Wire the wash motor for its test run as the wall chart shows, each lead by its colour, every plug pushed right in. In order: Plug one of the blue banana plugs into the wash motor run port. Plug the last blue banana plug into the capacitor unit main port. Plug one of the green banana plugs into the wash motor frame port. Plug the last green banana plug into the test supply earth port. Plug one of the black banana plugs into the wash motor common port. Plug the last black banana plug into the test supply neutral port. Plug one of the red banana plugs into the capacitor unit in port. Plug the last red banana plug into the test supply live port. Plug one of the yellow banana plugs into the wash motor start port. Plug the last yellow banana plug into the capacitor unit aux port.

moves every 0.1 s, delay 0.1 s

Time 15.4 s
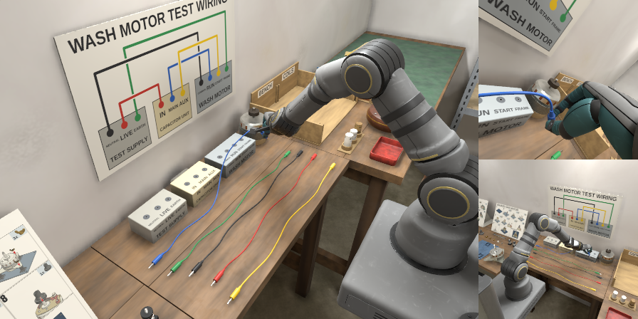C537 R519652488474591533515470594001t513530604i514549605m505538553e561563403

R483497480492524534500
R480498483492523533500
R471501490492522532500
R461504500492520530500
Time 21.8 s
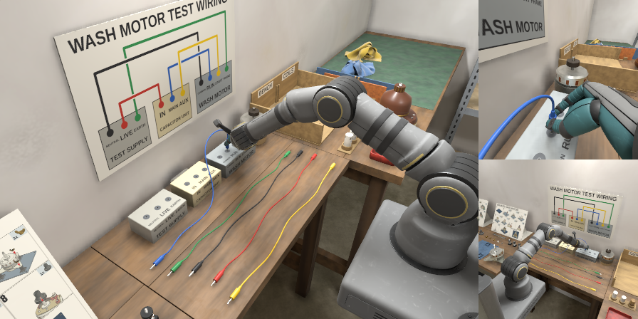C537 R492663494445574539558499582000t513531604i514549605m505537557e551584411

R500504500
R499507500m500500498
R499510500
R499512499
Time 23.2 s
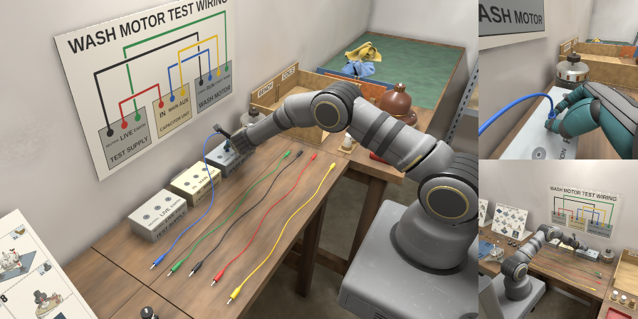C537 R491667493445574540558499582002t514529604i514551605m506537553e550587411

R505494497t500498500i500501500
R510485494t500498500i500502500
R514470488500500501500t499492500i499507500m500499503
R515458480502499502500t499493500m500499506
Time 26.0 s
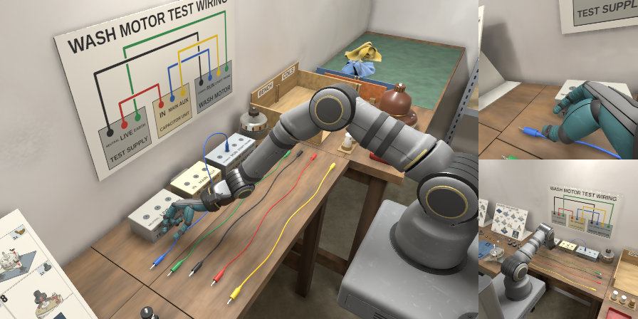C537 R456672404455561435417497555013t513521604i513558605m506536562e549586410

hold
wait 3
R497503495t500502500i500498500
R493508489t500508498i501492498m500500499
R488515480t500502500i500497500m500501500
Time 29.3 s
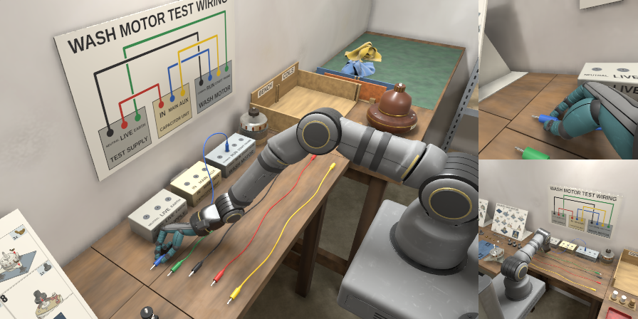C537 R449683394455562435416497554002t514528605i514547606m506537560e543597406

R505465503507496502500e506467496
R508460504512492502500t501504499m500500498
R510459505515490503500i501494498
R511461505516489503500
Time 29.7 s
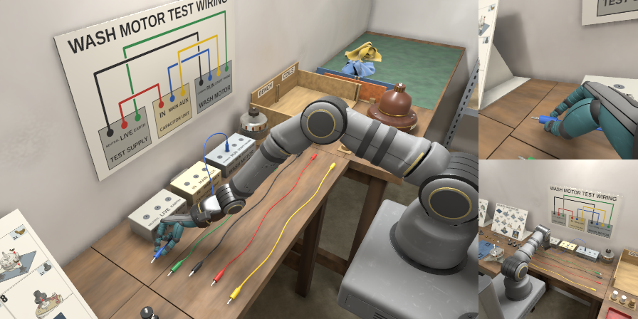C537 R451672395458567439413490549002t514527605i513547606m506537557e545586404

R511465505515490503500i501495498
R508472504512492502500
R506479503509494502500
hold
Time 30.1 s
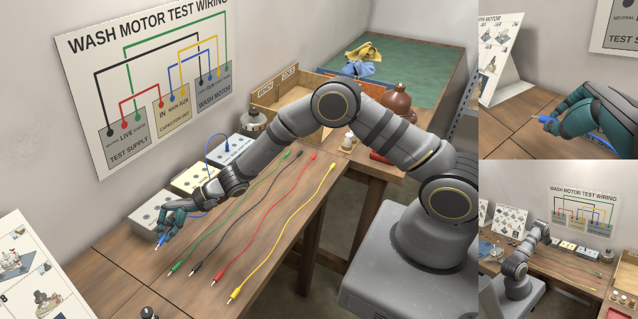C537 R454664396461574445410482540002t514527605i514547606m506537557e549578403

hold
hold
hold
hold
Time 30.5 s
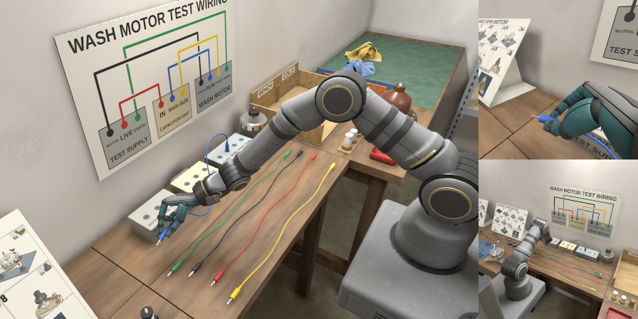C537 R454662396462575446409480537002t514527605i514547606m506537557e549576403

R503496504504497500500
R507492508508495501500
R512486516516490503500
R517481522523486504500
R520477527529481505500
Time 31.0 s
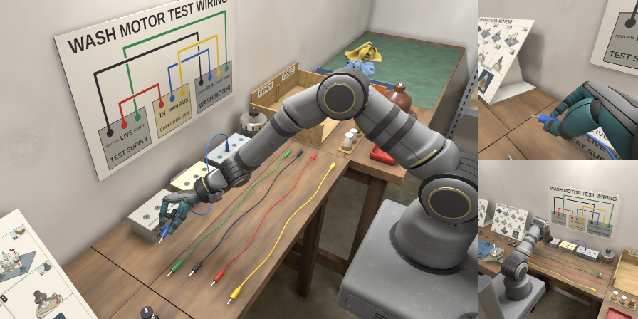C537 R456659399464579451408476529002t514527605i514547606m506537557e551573402

R523475531532479505500
R524475533534478506500
R526477534534478506500t501505498i500496498
R527481535535478506500t501506498i501495498
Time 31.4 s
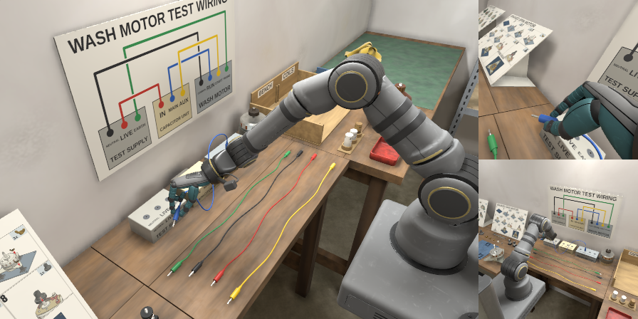C537 R463653408467590472406466500002t514527605i514547606m506537557e556566401

R527484536534477506500t501505498i501496499
R528489538535477505500t501506499i501495499
R529492540535477505500t500504499
R530498541535478505500
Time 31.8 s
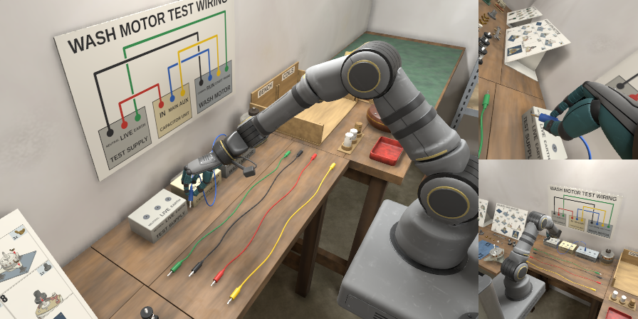C537 R472648420465594498412467466002t515528604i514548606m506537557e561562401

R531502543535478506500
R530506544534478506500t500505499
R527508547534478506500
R515512550533479505500
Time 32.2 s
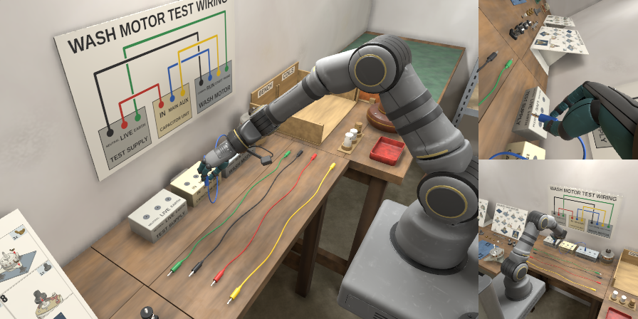C537 R481648433458588523425481437002t515527605i514547606m506537557e564561403

R500514553530481505500
R480516551523485504500
R464516546516490503500t500506498
R460518537t500507498i500494498m500500499
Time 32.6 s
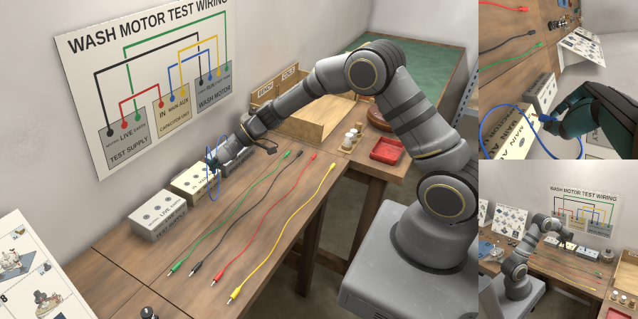C537 R479653451447575539441500420002t515527605i514547606m506537557e560569409

R463521528505497501500t500508498i501493498
R473522519t500508497i501492497m500500498
R482520511t501509497i502490496m500500498
R489514506
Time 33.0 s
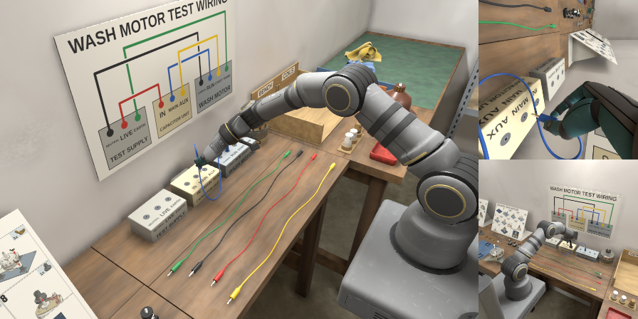C537 R469659459446573541443504418001t515528604i513547606m506537555e554582413

Rt500508498i501492498m500501498
R498503501t500505499i501495499m500501499
Rt500504499i501496499m500500501
Ri501495498
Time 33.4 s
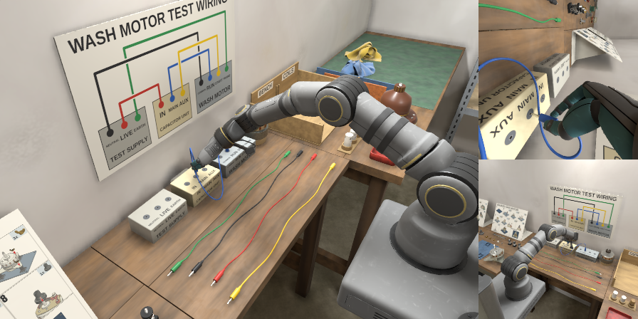C537 R468661459446573541443503418002t515528604i514547606m506538554e553585414

Rm500499502
Rm500500502
R500500500500500502500
R499500501500500503500
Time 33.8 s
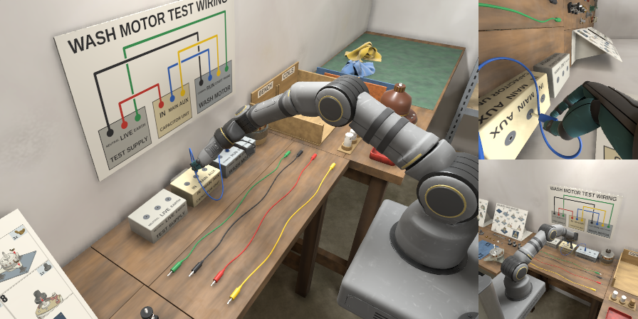C537 R468661459446573541443503418002t515527604i514547606m506537556e553585414

R499501501500500504500
R499501501500500504500
R500501500
hold
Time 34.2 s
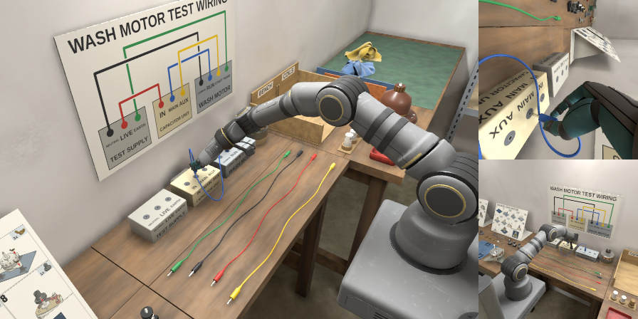C537 R468662459443571541443501418002t515527604i514547606m506537556e554585415

R500500500500500501500
hold
hold
hold
R501501501
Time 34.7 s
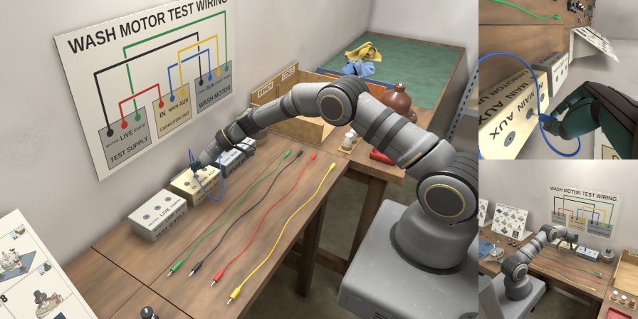C537 R467662459442570541442501418002t515527604i514547606m506537556e554585415

R501502501
R501504501
R501505501
hold
hold
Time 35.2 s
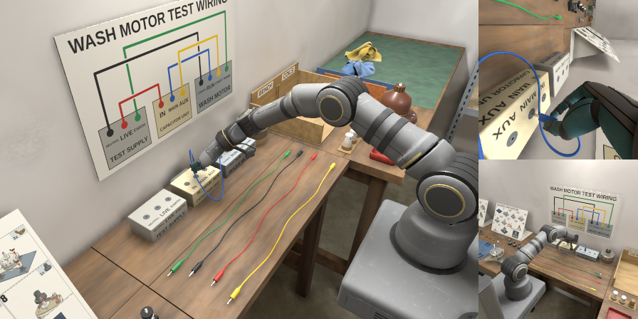C537 R468663460442570541443501418002t515527604i514547606m506537556e554586415

R500501500
hold
hold
hold
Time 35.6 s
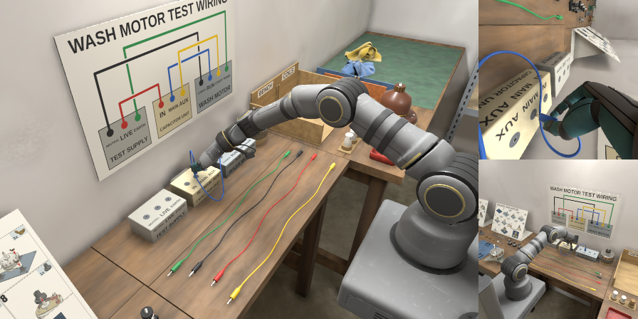C537 R468663460442570541442501418002t515527604i514547606m506537556e554587415

Rt500502499i500498499
Rt501500500i500500501
Rt500499500i500501500
Rt500498500i500501499
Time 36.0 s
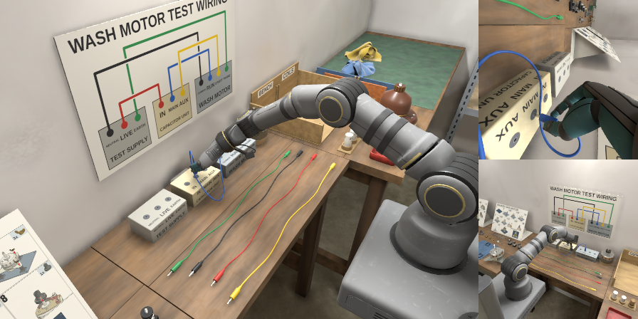C537 R468663459442570541442501418004t515527604i513549607m506537556e554587415

Rt500497500i500502499
Rt500497500
Ri500504500m500500501
Rt499501500i499503500m500500502
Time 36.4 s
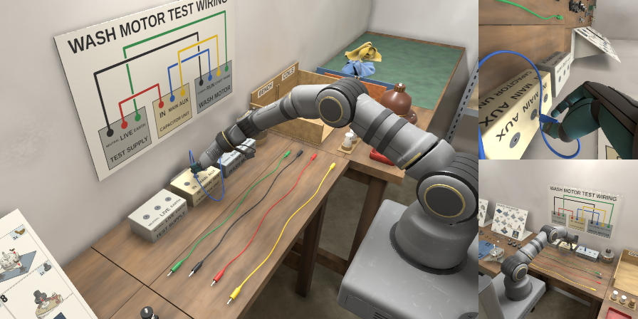C537 R468664460442570541442501418008t514523604i513551606m506537557e554587415

R500499501
R500498503t499502500m500500502
R500497504t499501500
R500498504m499500502
hold
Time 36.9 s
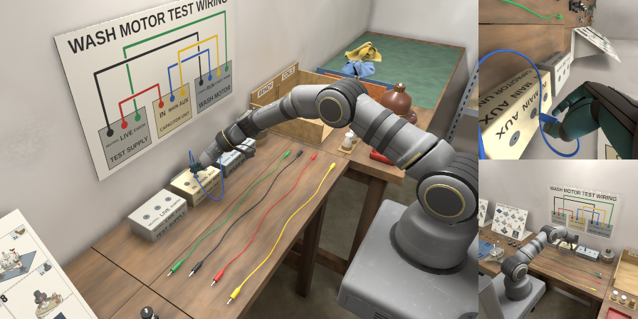C537 R468663460442570541442501418007t513525604i513553606m506537559e554587415

Rm500500502
hold
hold
Rt500505500i501493500m500500501
hold
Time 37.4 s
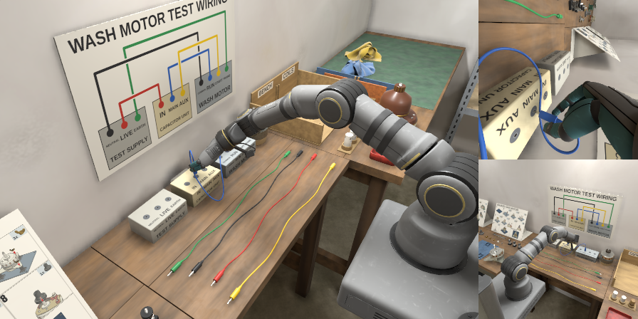C537 R467663461442570541442501418006t513526604i513552606m506537562e554587415

Rt500505500i501492499
Rt500505498i501492497
Rt501516494i503482492m500500498
Rt503526488i506474486m500500497
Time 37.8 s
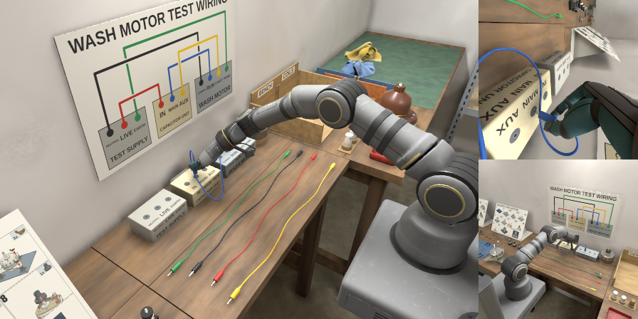C537 R467663461442570541443501418001t513528604i513547605m505537561e554587415

Rt503529486i506472485
Rm500500497
hold
Rt502521491i505478489m500500497
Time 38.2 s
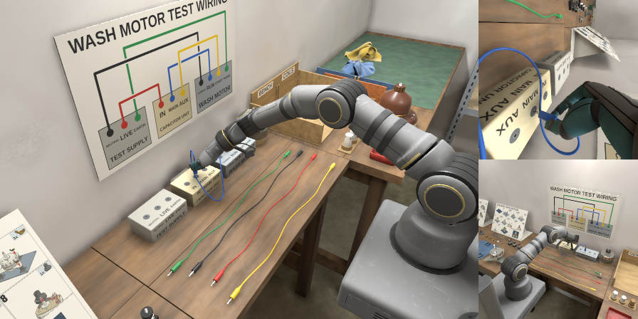C537 R467663461442570541442501418000t514530604i513548606m505537558e554587415

R501501500t501513496i503485494
R501503499t501512496m500500498
R501507499m500500498
R501510500t501515495i502484494m500500498
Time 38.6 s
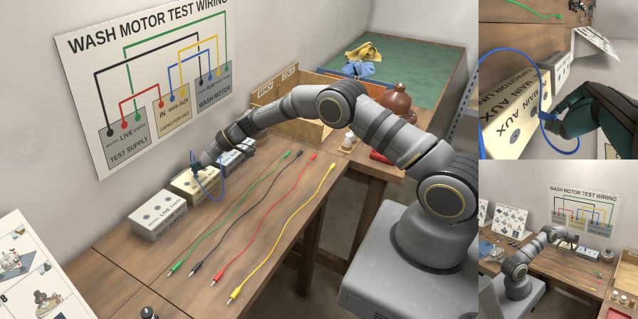C537 R467664460442570541443501418001t513529604i516548606m506537555e554587416

R501513500t501518493i501481491m500500498
R501513501t502520492i501478490m500501498
R502513502t503523490i500476487
Rt505525488i502474486
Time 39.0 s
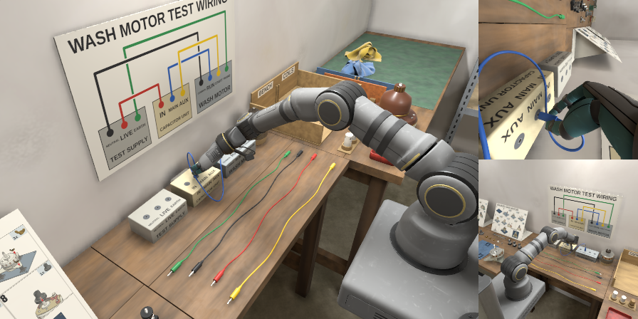C537 R467666460442570541443500418001t511529604i514547606m506538553e554589416

Rt507528486i505472484
hold
hold
R501502501t505521491i504478489
R500500500t501507498i501492498
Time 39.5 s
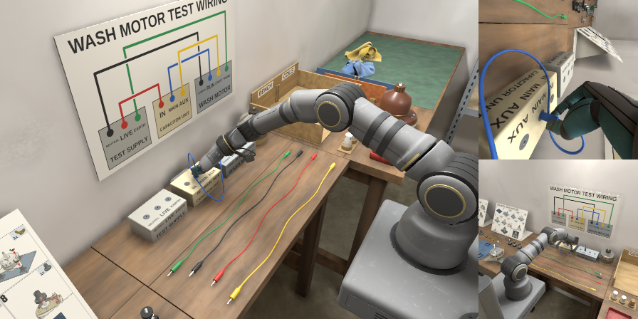C537 R468667460442570541443500418001t512530604i514548606m506538553e554590416

Rt500499500i499500500
R501499500t500498500i500501500
R505494497t500498500i500501499
R511486494t501498500i500501499
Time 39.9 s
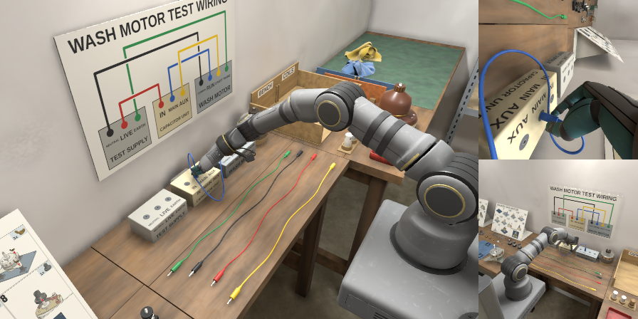C537 R468666460442570541442501418005t511527604i513551606m506538553e554589416

R518470491500502502500t501495500i500506499m500500501
R526458490501504503500t501493500i499508499m500501503
R536455497503513509500t501495500i500506500m500499504
R545459505506522513500m500498506
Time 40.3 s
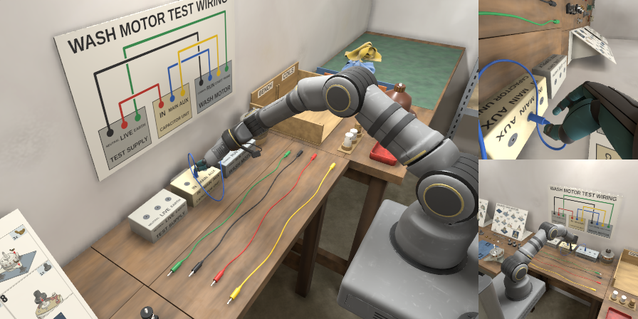C537 R476655458441566546437499422014t512521604i513557605m506538556e559576414

R552469513507530516500m500499504
R554477519506534516500m500501503
R554485525504537514500m500500502
R552490529502539512500m500500502
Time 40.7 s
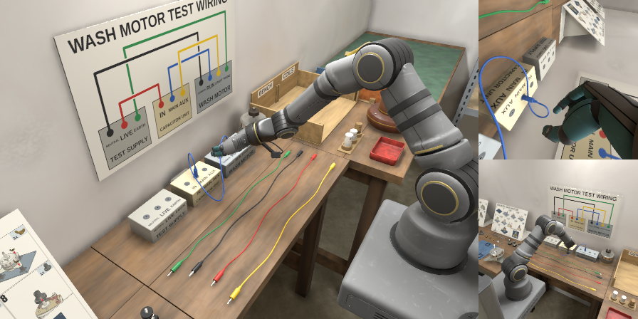C537 R490647462449555566418491444014t512521604i513558605m506537560e570563411

R550494533500541510500
R549498536498542508500m500500501
R548502537496543506500m500500501
R548507538494542504500
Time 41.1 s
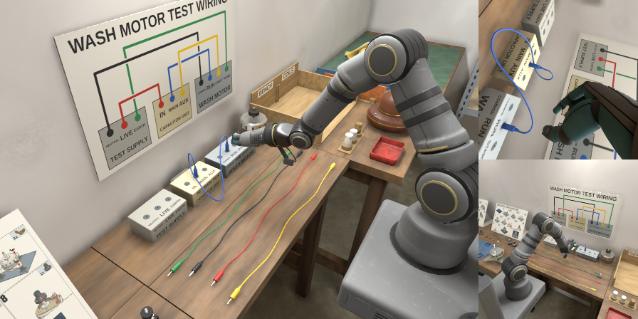C537 R505646473475552582403482482014t512521604i513558605m506537561e572559408

R550513539492542501500
R551520540491542499500
R551530540490541495500
R549539538490538493500
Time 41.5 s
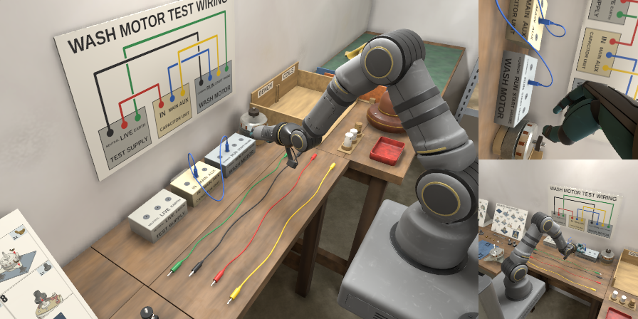C537 R522651484511559580405482526014t512521604i513558605m506537562e569561407

R541548533490532492500
R531552527492526492500e475537515
R519547520494518494500
R510537513496512496500
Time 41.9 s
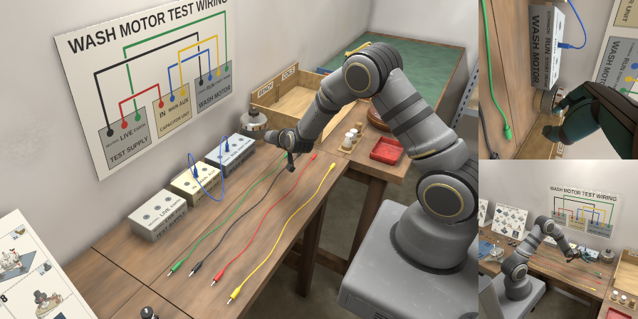C537 R534666493538564567416494554014t512521604i513558605m506537562e562570411

R504523507
R501512504499503499500
hold
hold
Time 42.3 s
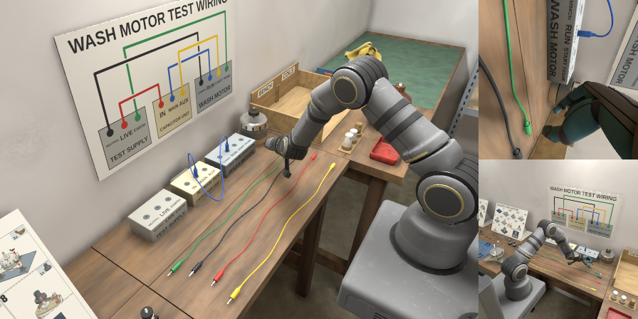C537 R536672494543565563419496559014t512521604i513558605m506537562e560575413

hold
R500500500
R501500501t500502500i499498500
R504504505t501503500i500496500
R508509511t501512498i501488497m500500498
R513516518500499499500t500501500i500498500m500500501
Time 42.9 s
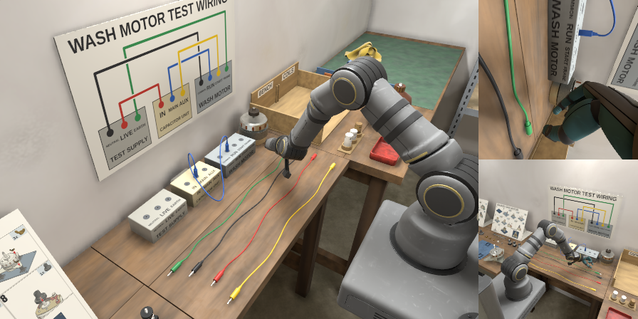C537 R536672495543565563419496559010t513523604i513555605m506537562e560576414

R517521524i500503501
R516524523
R514524519500499500500
R509521512
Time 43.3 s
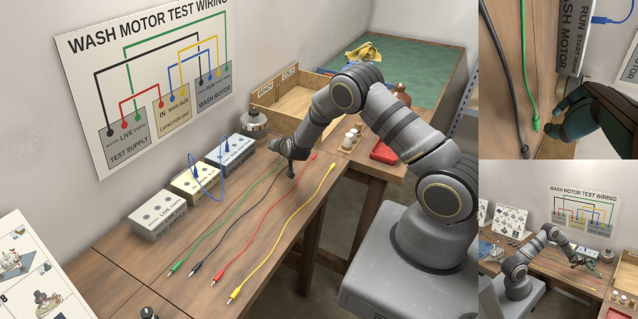C537 R541678501543564563419497558010t513524604i513555606m506537563e561582419

R505517507
R503511504
hold
hold
